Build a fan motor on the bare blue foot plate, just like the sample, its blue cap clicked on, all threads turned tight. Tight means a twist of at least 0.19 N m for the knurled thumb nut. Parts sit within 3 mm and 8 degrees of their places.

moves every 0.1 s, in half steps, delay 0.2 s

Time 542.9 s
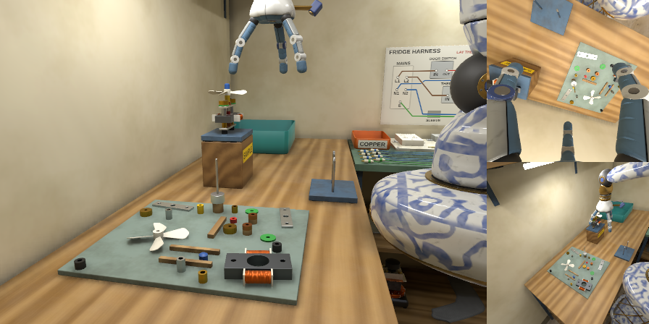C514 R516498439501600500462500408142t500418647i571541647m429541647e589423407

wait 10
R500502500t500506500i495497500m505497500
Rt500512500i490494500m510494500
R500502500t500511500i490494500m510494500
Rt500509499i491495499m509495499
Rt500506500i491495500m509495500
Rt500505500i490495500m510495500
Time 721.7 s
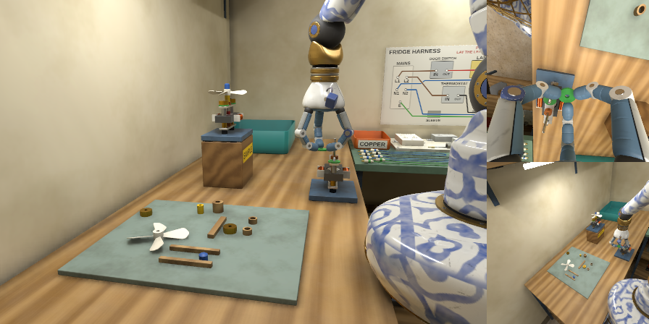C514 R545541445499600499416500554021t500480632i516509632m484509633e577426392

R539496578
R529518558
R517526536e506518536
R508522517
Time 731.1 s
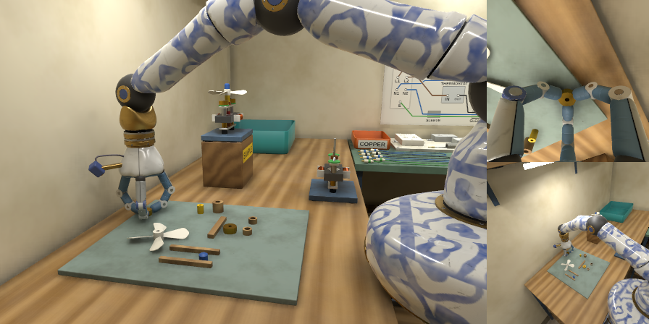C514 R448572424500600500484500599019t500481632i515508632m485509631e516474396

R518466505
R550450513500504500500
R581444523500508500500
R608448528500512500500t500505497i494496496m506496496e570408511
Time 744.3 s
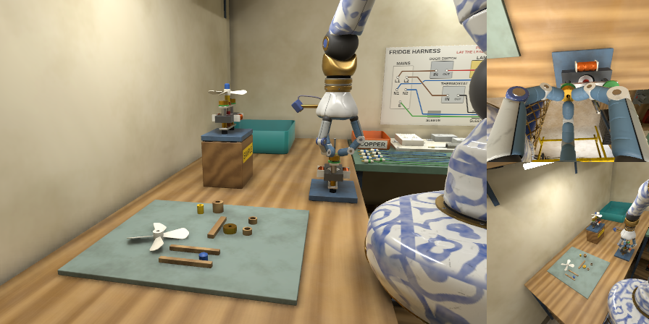C514 R553548451500600500575500566013t500485632i513507632m488508632e567429394

R500506500500494500500t500499502i501502502
R500498500500454500500m497500502
R500492500499412499500
R501492499501392499500m499501501
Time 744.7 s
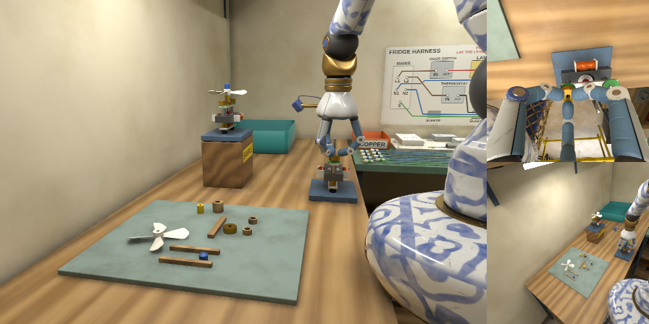C514 R553548451500600500576500565013t500485632i513507632m487508632e567429394

R500496500500388500500i500499500m501500500
R500500500500388500500t500500499i500499499m502500499
R501504501500394500500e519500512
R500510500500434500500
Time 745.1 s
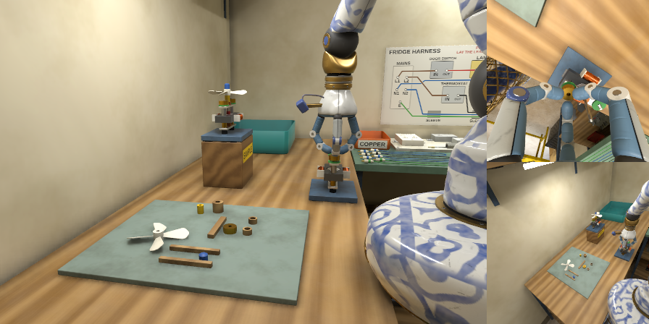C514 R553547451500600500520500598016t500484634i514509634m485508634e571428394

R500514500500486500500
R500512500500544500500
R500510500500592500500
R499510499500612500500
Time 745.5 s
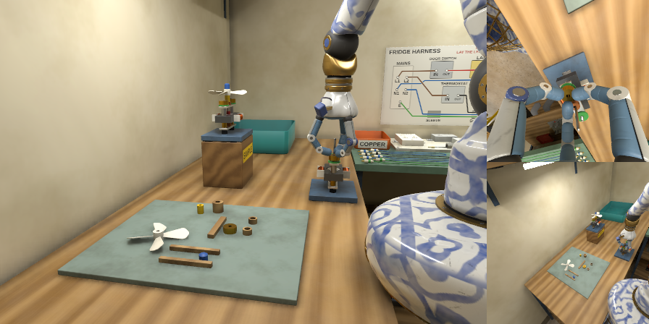C514 R553548451500600500461500592014t500485632i513508632m487507632e573428396

R499508499499616501500t500500501i498500500m501499500
R499508499499616501500t500502499i496498498m504498498
R499506501500600500500t500504498i493497496m506496496
R500498500499520499500
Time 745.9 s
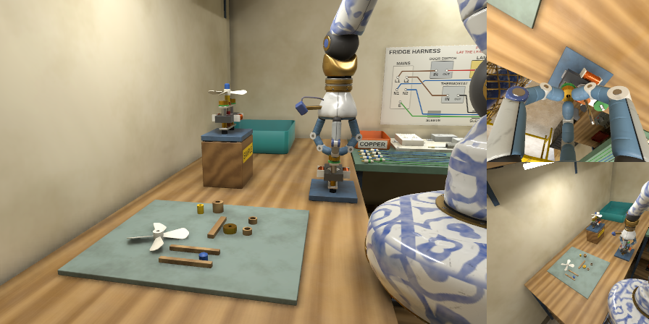C514 R553548451500600500535500594014t500485631i513507632m487508631e569429395

R500488500500436500500i497498499m503498499
R500488500500396500500t500496503i505503504m495503504
R500494500501386499500t500496503
R499500501501386499500
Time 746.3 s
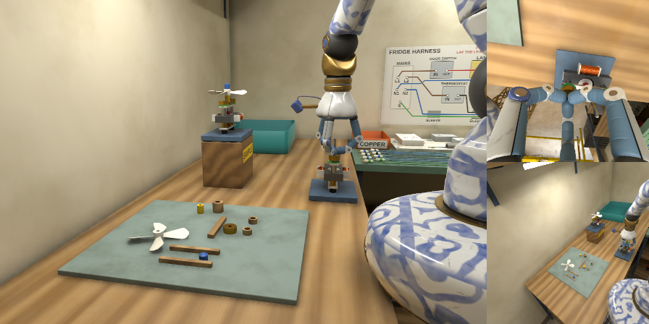C514 R553547451500600500550500587003t500489630i508504628m492504628e569429394

R500504500500396500500
R500510500500436500500
R500516500500484500500
R500510500500544500500
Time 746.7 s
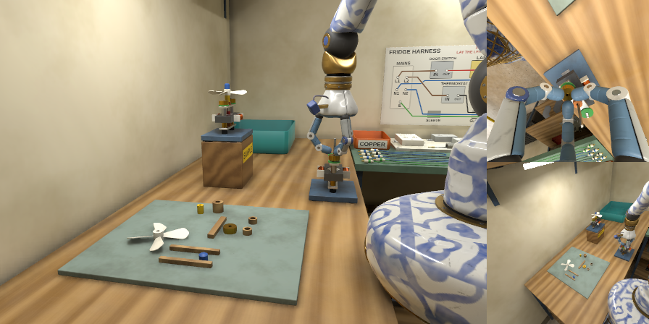C514 R553547451500600500469500595013t500485632i513508632m488507632e572428395

R500508500499592501500
R500508500499612501500m499500501
R500508500499616499500t500499502
R499508499499616499500i500501502m498500502
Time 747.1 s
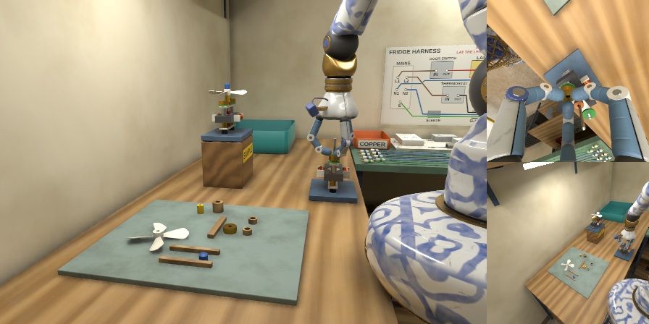C514 R553548451500600500493500600013t500485631i513507632m488508631e571429395

R499506499500600500500
R500498500500520500500t500498502i501501502
R500490500500436500500t500498502i501501502m498500502
R501490499500398500500
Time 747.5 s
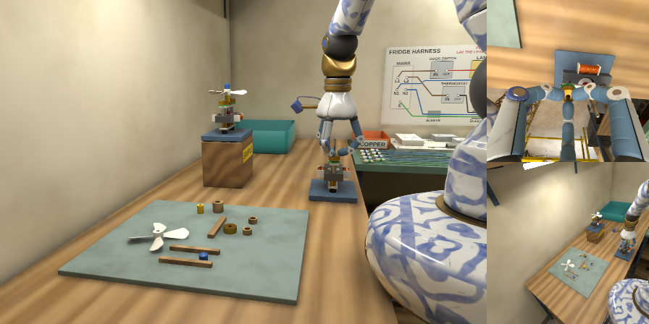C514 R553548451500600500567500574013t500486632i513507632m488508632e567429394

R501496499500388500500i500500499m501500500
R500502500500386500500t500501499m501500499
R500504500500396500500
R500510500500434500500
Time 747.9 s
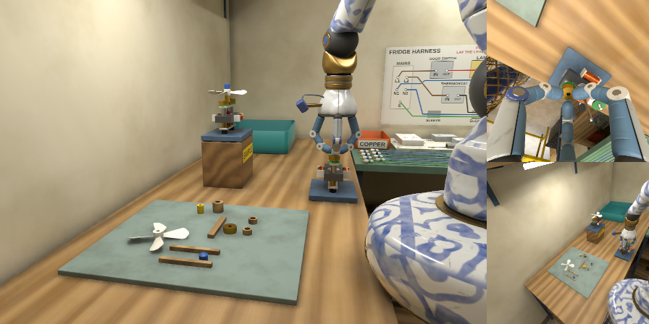C514 R553547451500600500520500598016t500484634i513508634m486508633e570428394

R499514501500484500500
R499510501500544500500
R499508501500592500500i500500501
R500508500500612500500
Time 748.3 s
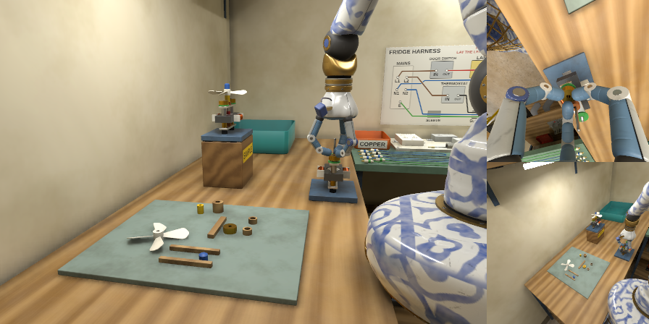C514 R553548451500600500461500592014t500485632i513508632m487507632e572429396

R500508500500616500500t500499502m499500502
R500508500499616501500i500501502
R500506500499600501500e489504500
R500498500500522500500
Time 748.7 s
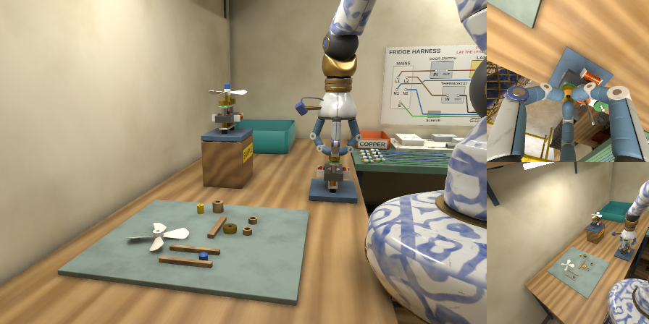C514 R553548451500600500535500594013t500485631i513507631m487507631e568429394

R500490500501436499500t500498502i500501502m498501502
R500490500501396499500
R500496500500388500500t500500499i500500499m500501500
R500500500499388499500t500501499i500500499m501500499
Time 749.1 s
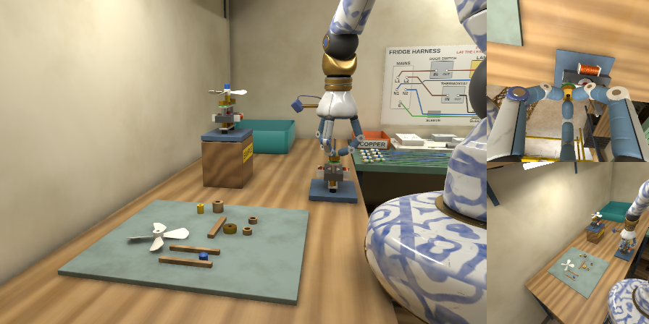C514 R553547451500600500550500587015t500485633i513508633m487507633e568429393

R500504500500394500500
R500510500500434500500
R501514501500486500500
R500510500500544500500
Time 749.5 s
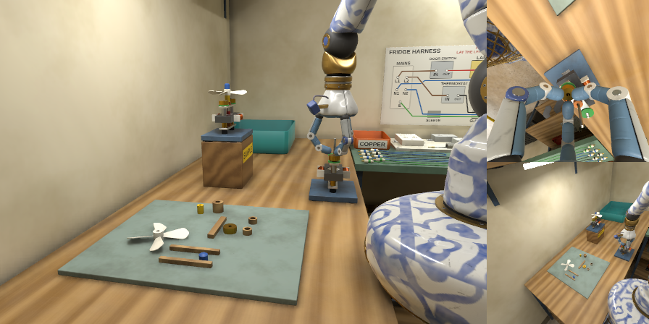C514 R553547451500600500469500595015t500485633i513508633m487508633e572428395

R500508500500592500500
R500508500500612500500
R500508500500616500500t500499502m499499502
R500508500499616501500i500501502
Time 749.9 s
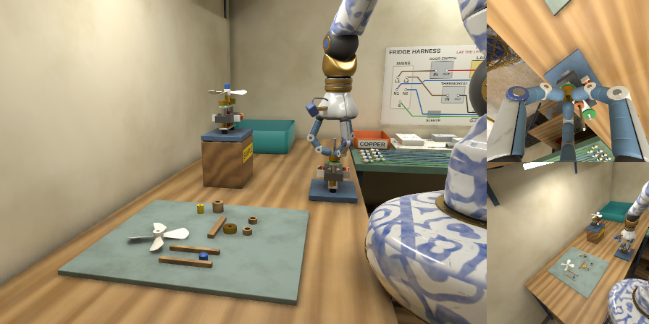C514 R553548451500600500493500600014t500485632i513507632m487508632e570429395

R500508500499608501500
R500508500500568500500
R500508500500526500500t500499502
Rm498500502
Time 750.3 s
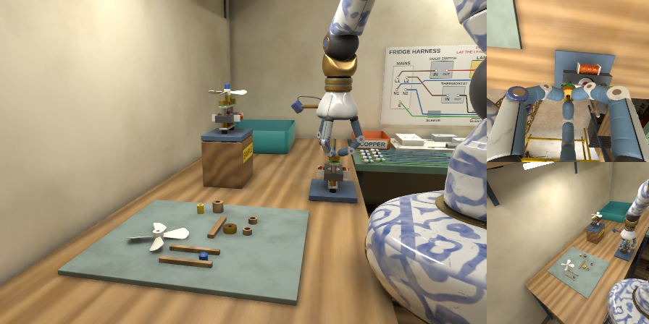C514 R553548451500600500569500572013t500485632i513507632m488508632e566429394

hold
R500506500500492500500i501502502
R500500500500454500500t500498502
R500492500500412497500m498500502
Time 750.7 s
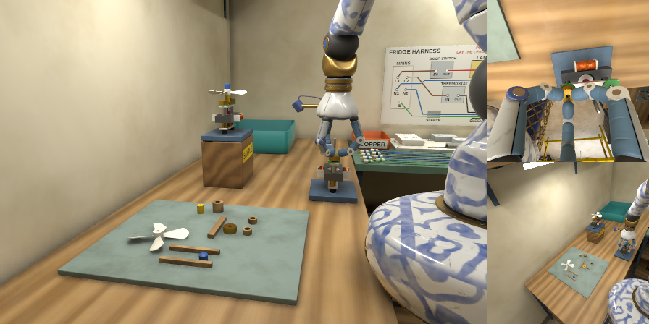C514 R553548451500600500577500564013t500485632i513507632m487508632e566429393

R501492499501392499500t500498502i501501502m498500502
R501496499500388500500t500501500i500499500m500501500
R500500500500388500500t500501499i500499499m501500499
R499504501500394500500
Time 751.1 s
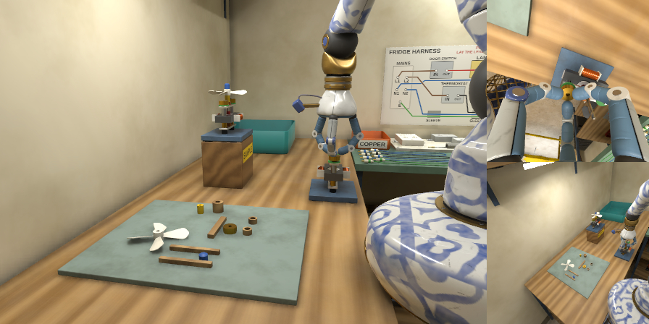C514 R553547451500600500530500595017t500484634i514509634m486507634e569429393

R500510500500434500500m501500499
R501514501500486500500
R500510500500546500500
R500510500500592500500
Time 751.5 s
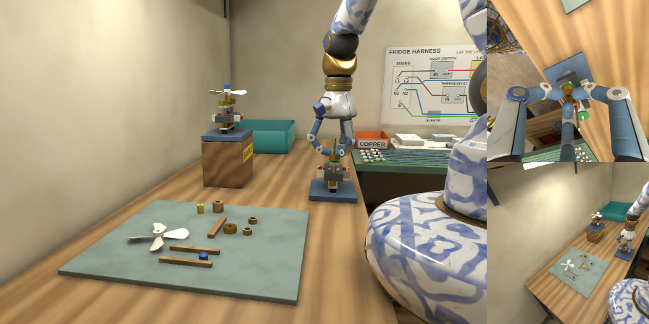C514 R553548451500600500461500592015t500485633i513508633m486507633e571429395

R500510500499612499500
R500508500497616500500
R500508500499616501500i499501501
R500506500500600500500m499500502
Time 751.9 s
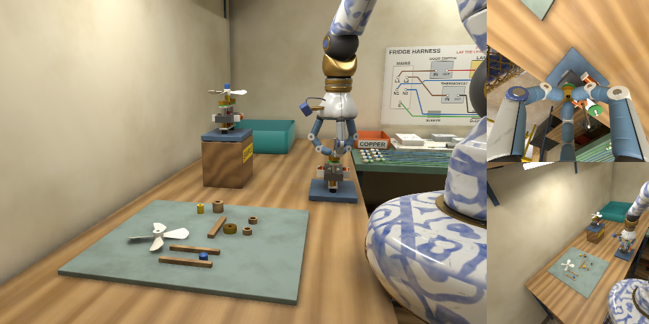C514 R553548451500600500514500599014t500485632i514507632m487508632e569429394

R500498500500520500500t500499502i499501502
R500490500500434500500
R501490499501396499500
R500496500501388499500t500500499i500500499
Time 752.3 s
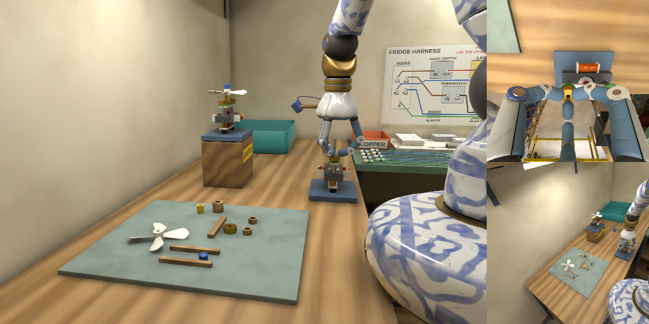C514 R553548451500600500564500577014t500485632i513508632m487507632e566429393

R500502500500388500500m501500499
R500504500500396500500
R500508500500436500500
R499514501500484500500
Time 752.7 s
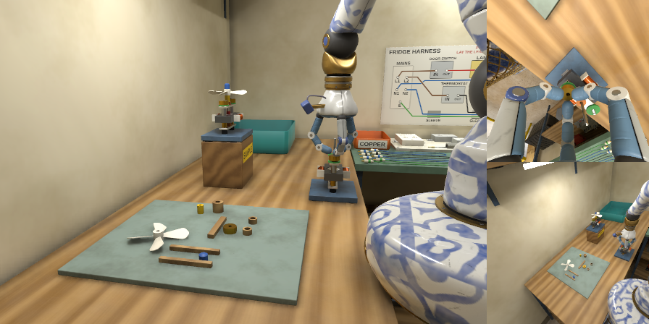C514 R553547451500600500487500599015t500484633i513508633m486508633e570428394

R499510501500544500500
R500508500500592500500t500500501
R499508499499612501500m499500501
R499508499499616501500t500500502i501501502
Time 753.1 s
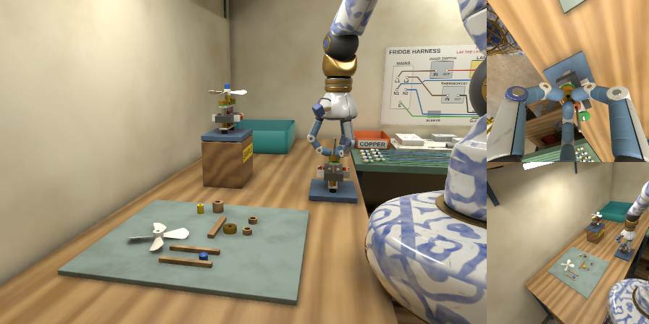C514 R553548451500600500466500594014t500485631i513507632m487507632e570429395

R500508500500616500500m499500502
R500506500500600500500
R500498500500520500500
R500490500499436499500t500499502i501501502m498500502
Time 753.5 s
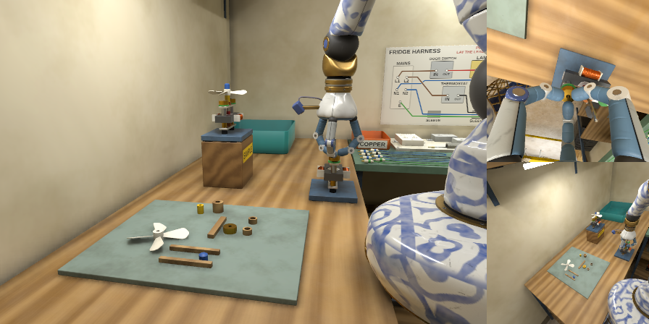C514 R553548451500600500554500584013t500485632i513507632m487508631e566429394

R500490500500396500500
R500496500500388500500t500499500i500500499m500500499
R500502500501386499500t500500499
R500504500501394499500m501500499
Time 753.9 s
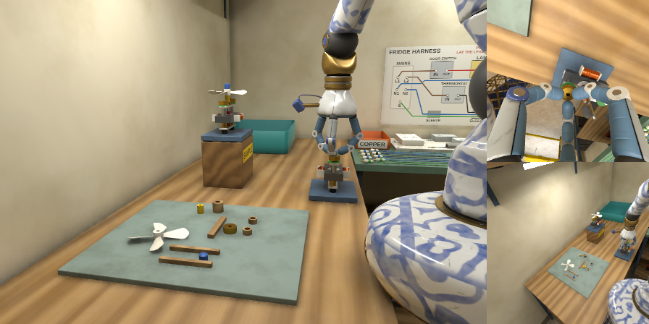C514 R553547451500600500531500595015t500485634i514508634m486508633e568429393

R500508500500434500500
R500514500500486500500
R500510500500546500500
R500508500499592501500i500500501
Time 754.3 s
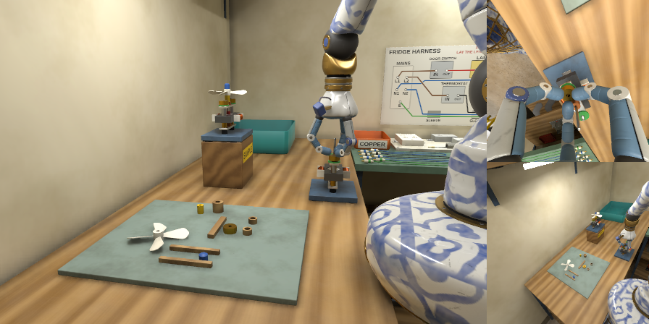C514 R553548451500600500461500592015t500485633i513508632m487508632e571429395

R500508500499610501500
R500508500499614501500m499500502
R500508500500616500500t500499502
R500506500499602499500i499501502
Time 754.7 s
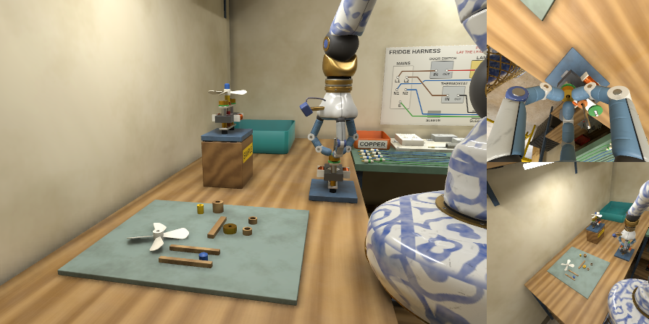C514 R553548451500600500514500599014t500485631i514507632m488508631e568429394

R499498499500522500500
R500490500500436500500t500499502m498499502
R501490499500396500500
R500494500500388500500m500500499
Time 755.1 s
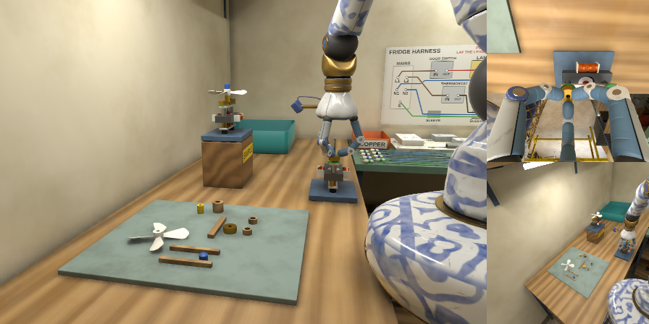C514 R553548451500600500568500573014t500485632i513507632m487508632e565429393

R500500500501388499500t500501499i500500499
R500504500501394499500
R500510500500434500500
R499514501500486500500
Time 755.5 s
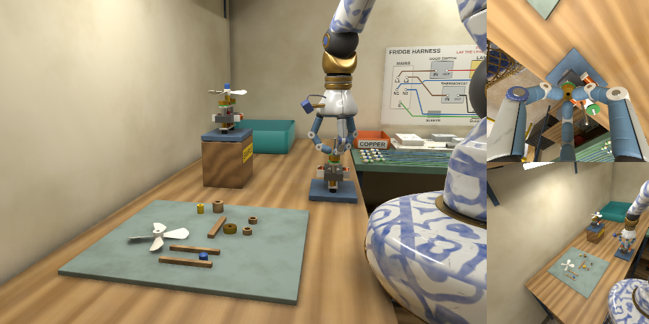C514 R553547451500600500488500599015t500484634i513508633m487507633e569428393

R500510500500546500500
R500508500499590501500t500499501i501500501m500500501
R500508500499610501500
R500508500500616500500
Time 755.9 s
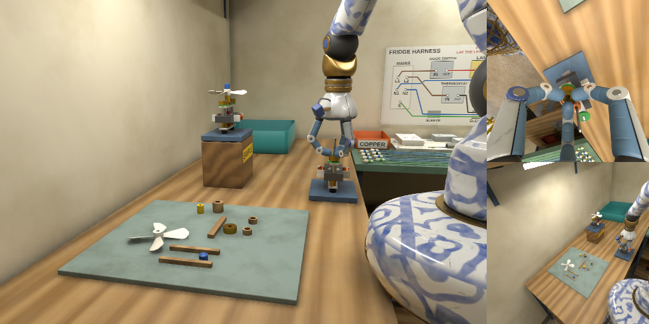C514 R553548451500600501474499596013t500486632i513507632m487508632e569429395

R499508499500616500500
R499508499499608501500t500498502i501501502m499500502e483504499
R500506500499568501500e491502502
hold
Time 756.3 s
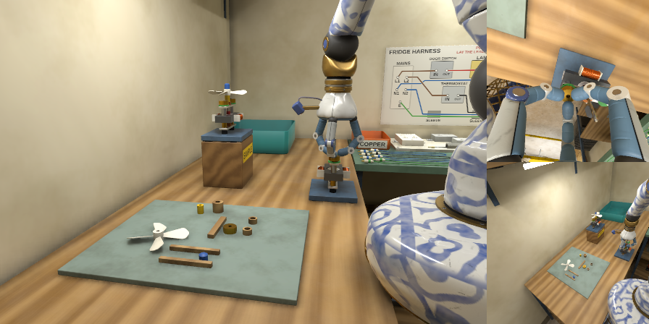C514 R553548451500600500545500589013t500485631i513507632m487508631e565429393

R499508499499506499500t500498502i501502502
Rt500498503m498501503
hold
R499506499500494500500i501502503
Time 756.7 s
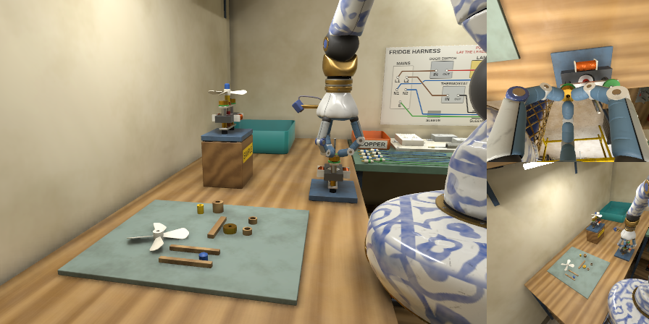C514 R553548451500600500576500564013t500485632i513507632m488507632e564430393

R500498500500454500500t500497503
R500490500500410500500
R500492500501390499500m498501502
R500496500501388499500t500500499i500500499m500500499
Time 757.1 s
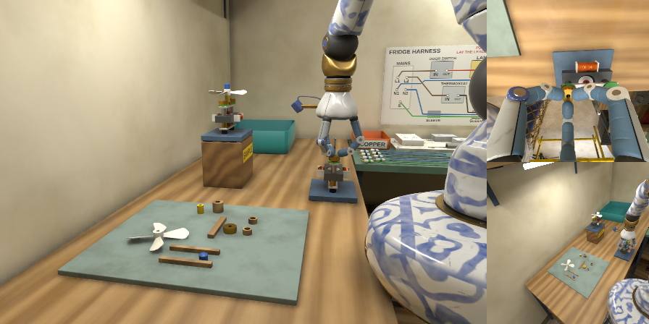C514 R553548451500600500566500575014t500485633i513508633m487507633e565429393

R500500500500388500500t500501498i500499498m501500498
R500504500500396500500t500502498
R500510500500434500500t500501499i500499499m501500499
R500514500500484500500
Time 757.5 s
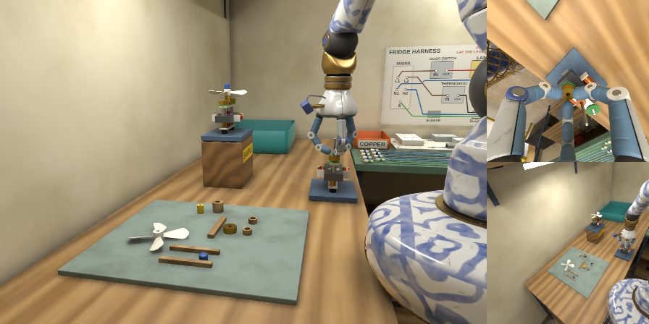C514 R553547451500600500488500599016t500484634i513508634m486508634e569428394

R500510500500544500500
R500508500499592501500
R500508500499612501500
R499508499497616500500m499499501
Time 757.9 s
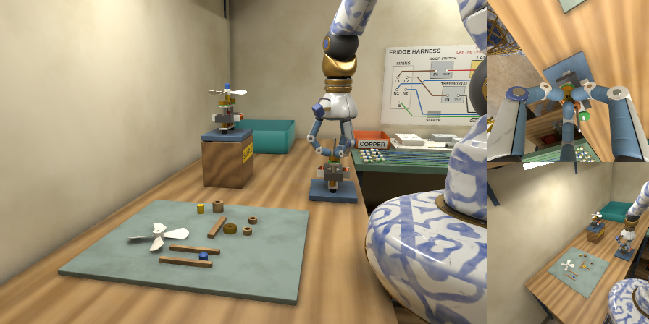C514 R553548451500600501465499594014t500485632i513507632m487508632e570429395

R499508499500616500500
R500506500500600500500t500499502i500501502m499499502
R500498500500520500500
R500490500500436500500m498499502
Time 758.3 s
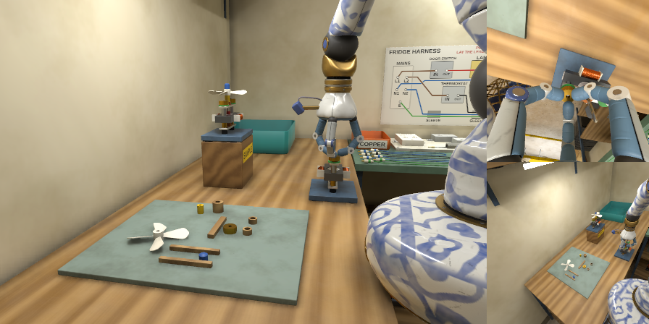C514 R553549451500600500554500584014t500485632i513507632m487508631e565429394

R501490499500398500500
R501494499501388499500m500500499
R500500500501386499500t500500499i500500499
R499504501499394499500
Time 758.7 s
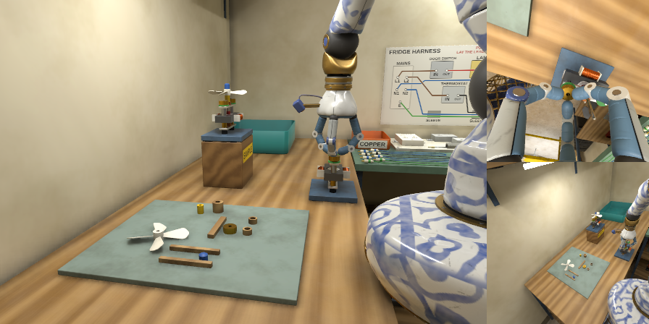C514 R553547451500600500531500595015t500484633i513508633m486507633e567429393

R500510500499434499500
R500514500500486500500
R500510500501546501500
R500508500500592500500t500500501i500500501
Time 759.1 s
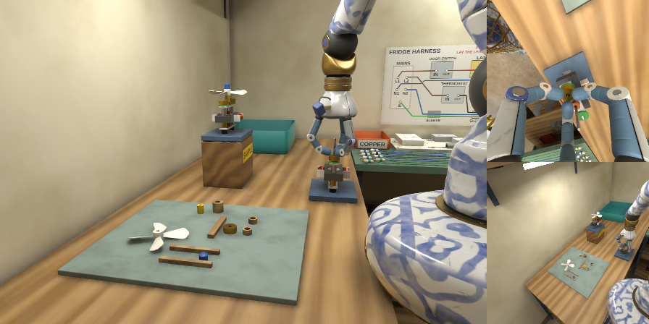C514 R553548451500600500461500592015t500484633i513508633m487507632e570429395

R500508500499610501500
R500508500499616501500m500500502
R500506500500616500500
R500506500500600500500t500500502i500501502
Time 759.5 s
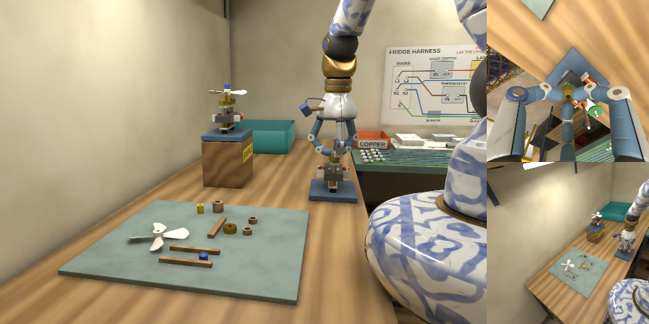C514 R553549451500600500503500600014t500485631i513507632m487507631e567429394

R500498500500520500500m499501502
R500490500500436500500t500499502
R500490500500396500500
R500494500501388499500t500500499
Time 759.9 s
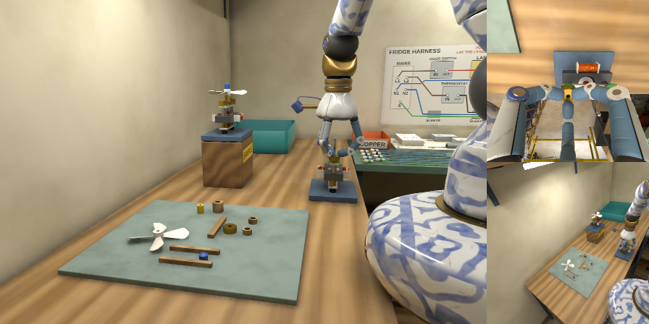C514 R553548451500600500564500577014t500485633i513508633m487507633e564429393

R500500500501388499500t500500499i500500499m500499499
R500504500499396499500
R500510500500436500500
R500514500500484500500
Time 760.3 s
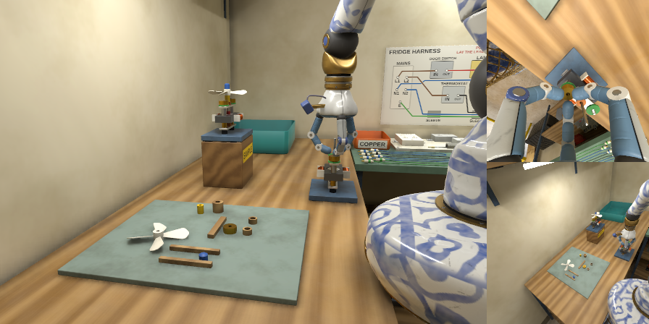C514 R553547451500600500488500599015t500485633i513508633m487508633e569428393

R500510500500544500500
R500508500499592501500i500500501
R500508500499612501500i500500501
R500506500500616500500
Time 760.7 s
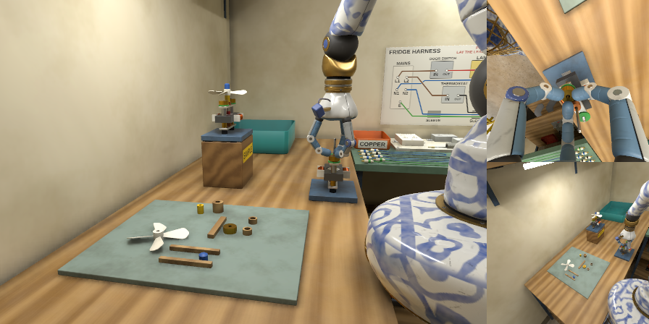C514 R553548451500600500473500596014t500485632i513508632m487507632e569429395

R499506499500616500500t500499502m499500502
R499506499500600500500
R500498500500520500500i500500502
R500490500500434500500
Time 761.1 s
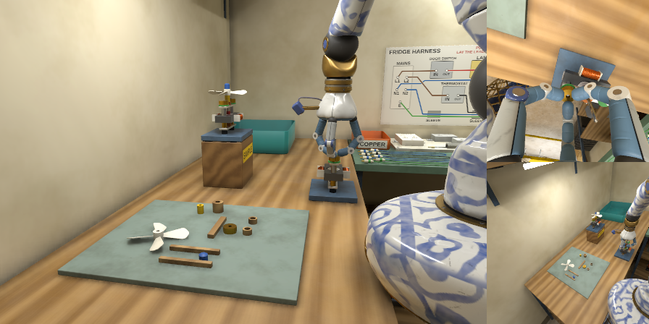C514 R553549451500600500554500584014t500485632i513507632m487508632e565429393

R501490499500396500500
R500494500500390500500i500500499
R500500500501388499500t500500499m500500499
R500504500501394499500
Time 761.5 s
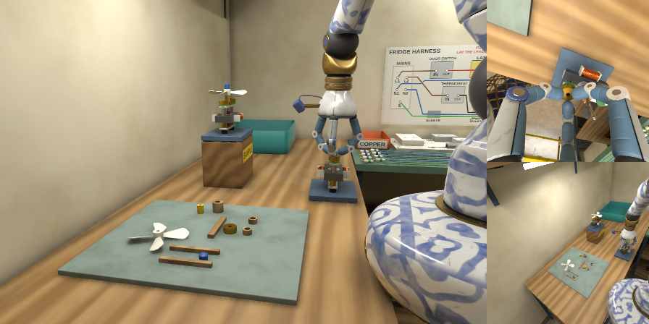C514 R553547451500600500530500595015t500484633i514508634m486508633e567429393

R500510500499436499500
R500514500499486499500
R500510500500544500500
R500506500500590500500t500500501
